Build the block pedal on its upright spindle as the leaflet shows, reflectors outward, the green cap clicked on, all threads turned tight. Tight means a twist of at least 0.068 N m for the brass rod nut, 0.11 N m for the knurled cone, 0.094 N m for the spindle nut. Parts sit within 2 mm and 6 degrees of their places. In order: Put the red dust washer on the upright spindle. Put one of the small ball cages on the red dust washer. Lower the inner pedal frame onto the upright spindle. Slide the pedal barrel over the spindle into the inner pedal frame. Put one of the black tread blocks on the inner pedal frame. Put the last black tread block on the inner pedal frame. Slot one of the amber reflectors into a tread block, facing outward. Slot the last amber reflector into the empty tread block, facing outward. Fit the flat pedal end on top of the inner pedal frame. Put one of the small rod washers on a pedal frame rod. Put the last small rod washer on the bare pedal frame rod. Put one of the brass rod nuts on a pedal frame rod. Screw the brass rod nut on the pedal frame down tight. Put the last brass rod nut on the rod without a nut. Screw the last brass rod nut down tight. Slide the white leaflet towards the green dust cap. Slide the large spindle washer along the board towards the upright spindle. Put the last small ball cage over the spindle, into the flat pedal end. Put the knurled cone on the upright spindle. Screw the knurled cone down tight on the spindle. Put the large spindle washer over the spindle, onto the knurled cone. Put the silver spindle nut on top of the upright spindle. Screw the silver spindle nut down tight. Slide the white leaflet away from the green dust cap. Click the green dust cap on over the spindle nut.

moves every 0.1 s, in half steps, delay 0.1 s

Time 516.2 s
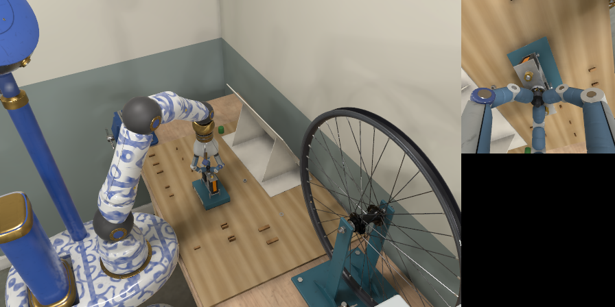C542 R466754513500600500416500554014t500484632i513508631m489508632e436648451

R499498497498610499500
R498498499498610499500m508494494
R498498499501608498500
R498498499501608498500
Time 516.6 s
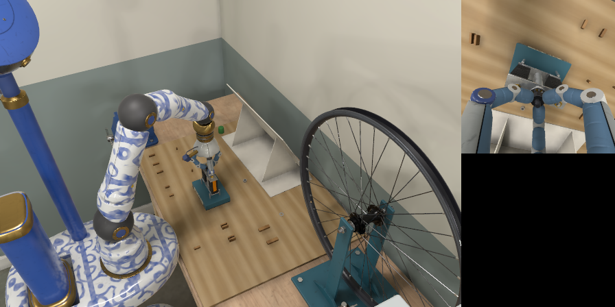C542 R466754513500600500491500600014t500484632i513508631m489508632e432647453

R498498499500608500500
R498498499500610500500
R497498501500610500500
R497498501500608500500
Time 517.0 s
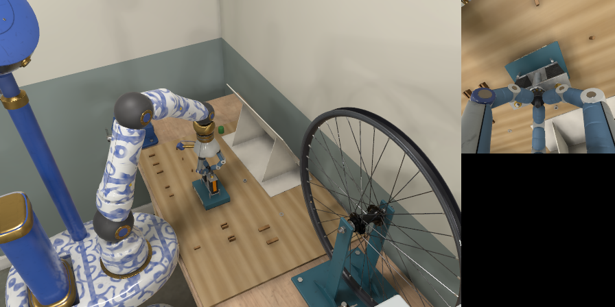C542 R467754513500600500565500576014t500484632i513508631m489508632e430647455

R497498501500608500500
R497496501499610497500
R497496501499610497500
R496496503501608498500
